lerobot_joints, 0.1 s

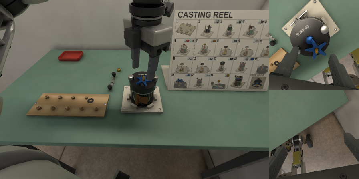R joints 130 64 -103 95 -71 112 -148, 400 -357 1075, 0 0 -100, 0 -100 0, 110. L joints 115 35 -92 110 113 -95 -138, 374 107 1013, 1 1 -100, -54 -84 -1, 58. Torso joints 328. Base. Head 22 45. Camera 115 30 1203, 65 26 -71, 37 -93 0
{"right_j1.pos": 129.7, "right_j2.pos": 64.4, "right_j3.pos": -102.7, "right_j4.pos": 94.8, "right_j5.pos": -70.7, "right_j6.pos": 111.6, "right_j7.pos": -147.8, "right_grip.pos": 100, "left_j1.pos": 115.1, "left_j2.pos": 35.3, "left_j3.pos": -91.9, "left_j4.pos": 109.6, "left_j5.pos": 113.1, "left_j6.pos": -95.3, "left_j7.pos": -137.6, "left_grip.pos": 52, "t1.pos": 328.0, "forward.pos": 0.0, "left.pos": 0.0, "turn_left.pos": 0.0, "pan.pos": 21.7, "tilt.pos": 45.3}

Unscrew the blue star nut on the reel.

{"right_j1.pos": 129.7, "right_j2.pos": 64.4, "right_j3.pos": -102.7, "right_j4.pos": 94.8, "right_j5.pos": -70.7, "right_j6.pos": 111.6, "right_j7.pos": -147.8, "right_grip.pos": 100, "left_j1.pos": 114.3, "left_j2.pos": 35.0, "left_j3.pos": -91.6, "left_j4.pos": 110.0, "left_j5.pos": 113.0, "left_j6.pos": -94.6, "left_j7.pos": -138.6, "left_grip.pos": 52, "t1.pos": 328.1, "forward.pos": -0.2, "left.pos": 0.0, "turn_left.pos": 0.0, "pan.pos": 21.7, "tilt.pos": 45.3}
